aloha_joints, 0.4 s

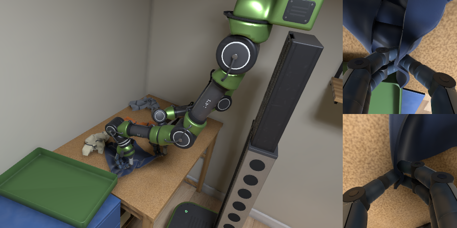R joints -37 4 78 29 -96 63, 362 37 68, 12 -6 -99, 88 -45 13, 0, tips 0 -8 144, 12 5 146, -12 5 146. L joints -1 12 68 0 -113 1, 482 216 69, 12 0 -99, -99 0 -12, 0, tips 0 8 146, 12 -5 147, -12 -6 147. Torso joints 816. Base. Camera 36 956 939, 25 -81 -52, -92 -37 13
[-0.012, 0.208, 1.182, 0.006, -1.968, 0.013, 0.00, 0.000, 0.008, 0.146, 0.012, -0.005, 0.147, -0.012, -0.006, 0.147, -0.646, 0.065, 1.361, 0.505, -1.676, 1.103, 0.00, 0.000, -0.008, 0.144, 0.012, 0.005, 0.146, -0.012, 0.005, 0.146, 0.816, 0.000, 0.000, 0.000]

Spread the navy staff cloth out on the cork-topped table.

[-0.029, 0.036, 1.564, -0.007, -1.969, -0.027, 0.00, 0.000, -0.015, 0.133, 0.012, 0.013, 0.138, -0.012, 0.011, 0.139, -0.572, -0.019, 1.622, 0.366, -1.857, 0.982, 0.00, 0.000, 0.011, 0.134, 0.012, -0.010, 0.139, -0.012, -0.010, 0.139, 0.816, 0.000, 0.000, 0.000]
